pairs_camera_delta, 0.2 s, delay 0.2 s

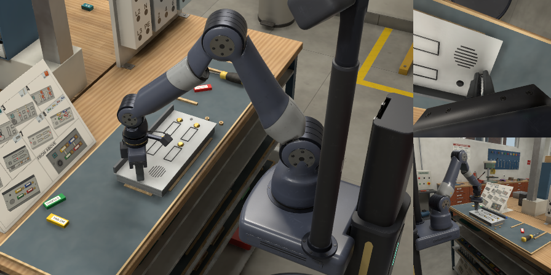R -185 103 1805, 2 77 64, 11 63 -77, 8. Base. Camera 1293, -2 -77 -64

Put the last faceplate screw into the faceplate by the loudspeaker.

position x=+0 y=+1 z=+1 rotation rx=+0.3 ry=+0.0 rz=+0.0 grip=+15
